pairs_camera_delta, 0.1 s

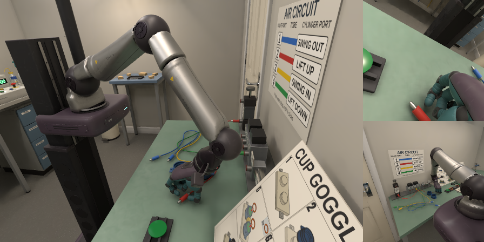R 9 231 571, 6 91 41, -87 -15 46, 15, tips 17 26 106, 18 68 107, 6 44 74, -10 40 66, -21 39 59. Base. Camera 454, -7 -90 -43

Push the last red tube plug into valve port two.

position x=+1 y=+8 z=+4 rotation rx=-0.1 ry=-0.2 rz=-0.2 thumb thumb_x=+0 thumb_y=+0 thumb_z=+0 index index_x=+0 index_y=+0 index_z=+0 middle middle_x=+0 middle_y=+0 middle_z=-1 ring ring_x=+0 ring_y=+0 ring_z=+0 little little_x=+0 little_y=+0 little_z=+0 | base forward=+0 left=+0 turn_left=+0.0
